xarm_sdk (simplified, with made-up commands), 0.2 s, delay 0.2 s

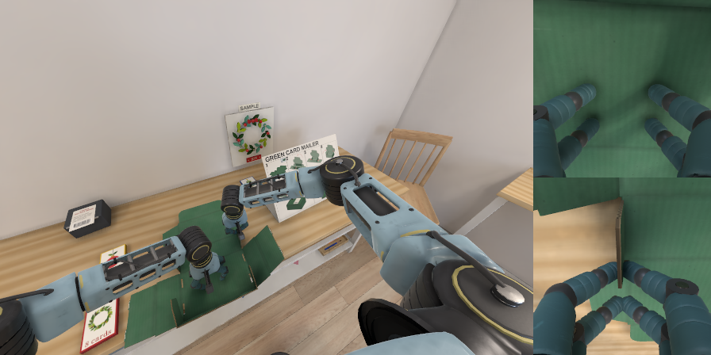R 551 -126 863, 26 -2 -97, 7 100 0, 0, tips 18 -7 131, 19 6 131, -19 6 130, -19 -5 130. L 434 10 818, 2 0 -100, 3 100 0, 46, tips 19 31 131, 19 -31 131, -19 -30 131, -19 30 131. Base. Camera 126 -41 1463, 68 -36 -64, -47 -88 0
right.set_servo_cartesian([550.9, -125.6, 862.8, 179.9, 15.1, 175.8])
right.set_gripper_position(0)
right.move_thumb(18.4, -7.2, 130.7)
right.move_index(18.6, 6.1, 131.4)
right.move_middle(-18.6, 5.5, 130.0)
right.move_ring(-18.6, -5.1, 130.1)
left.set_servo_cartesian([433.8, 10.5, 817.8, 180.0, 1.2, 178.1])
left.set_gripper_position(348)
left.move_thumb(18.5, 30.8, 131.1)
left.move_index(18.6, -31.1, 131.1)
left.move_middle(-18.6, -30.1, 130.6)
left.move_ring(-18.6, 30.4, 131.2)
base.move(0.0, 0.0, 0.0)

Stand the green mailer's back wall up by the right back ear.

right.set_servo_cartesian([523.0, -123.4, 878.8, 180.0, 20.8, 175.8])
right.move_thumb(18.5, 10.8, 120.4)
right.move_index(18.6, -22.2, 112.6)
right.move_middle(-18.6, -19.3, 113.8)
right.move_ring(-18.6, 19.6, 113.9)
left.set_servo_cartesian([433.2, 12.6, 804.6, 180.0, 2.2, 178.2])
left.set_gripper_position(469)
left.move_thumb(18.5, 37.5, 132.2)
left.move_index(18.6, -40.2, 133.2)
left.move_middle(-18.6, -30.2, 130.5)
left.move_ring(-18.6, 30.2, 131.4)
